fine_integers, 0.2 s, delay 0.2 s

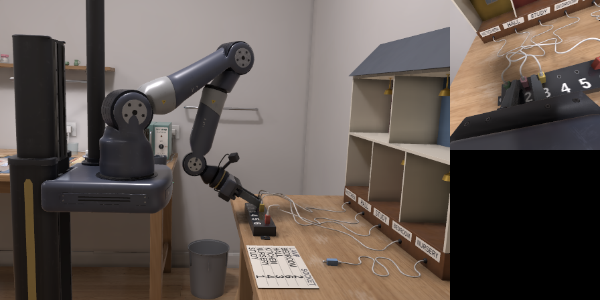R 431 99 829, 86 1 -50, 1 -100 0, 28. Base. Camera 265 -1107 1158, 5 99 -14, 100 -5 3
43074,9892,82864,-27213,-142,-15630,2773,0,0,0

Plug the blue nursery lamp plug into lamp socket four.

42130,9047,85580,-28221,-27,-13594,2773,-3,-3,2
